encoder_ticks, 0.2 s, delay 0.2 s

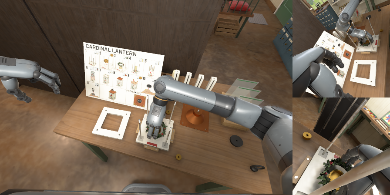R joints 47 39 -62 102 96 -89 -90, 400 -44 897, 0 0 -100, -91 41 0, 78, tips 17 0 124, 28 93 125, 6 96 124, -14 42 57. L joints -7 58 37 135 103 -99 -24, 384 331 1168, 0 -1 -100, -50 86 -1, 64, tips 17 -6 124, 27 -87 125, 6 -87 125, -13 -40 67. Torso joints 750. Base. Head 1 53. Camera 125 1 1496, 60 1 -80, 2 -100 0
2578,2487,1345,3211,3137,1035,1025,78,17,0,124,28,93,125,6,96,124,-14,42,57,1972,2703,2468,3579,3216,924,1781,64,17,-6,124,27,-87,125,6,-87,125,-13,-40,67,750,0,0,2048,2059,2649

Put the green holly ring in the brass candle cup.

2572,2480,1337,3197,3127,1042,1014,63,18,21,124,27,82,126,6,86,124,-13,42,57,1972,2703,2468,3579,3216,925,1781,64,17,-7,124,27,-87,125,6,-87,125,-13,-41,66,750,0,0,2048,2059,2649
